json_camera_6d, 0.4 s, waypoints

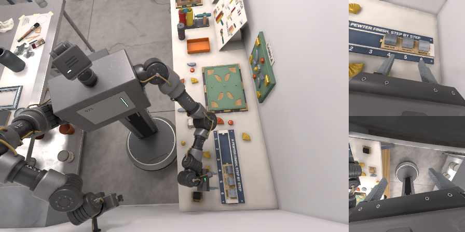R -251 356 795, 11 36 93, -92 40 -4, 110. L 224 357 1091, 78 23 58, -1 93 -36, 64. Base. Camera 1247, -11 -36 -93
{"right": {"position": [-0.251, 0.356, 0.795], "rotation": [0.384, 0.845, -0.374, -0.916, 0.398, -0.041], "gripper": 0.110}, "left": {"position": [0.224, 0.357, 1.091], "rotation": [0.622, -0.273, -0.734, -0.015, 0.933, -0.359], "gripper": 0.064}, "base": [0.000, 0.000, 0.000]}

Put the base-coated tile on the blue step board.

{"right": {"position": [-0.251, 0.356, 0.795], "rotation": [0.383, 0.845, -0.374, -0.916, 0.398, -0.040], "gripper": 0.110}, "left": {"position": [0.145, 0.417, 1.086], "rotation": [0.628, -0.240, -0.740, -0.058, 0.934, -0.352], "gripper": 0.064}, "base": [0.000, 0.000, 0.000]}
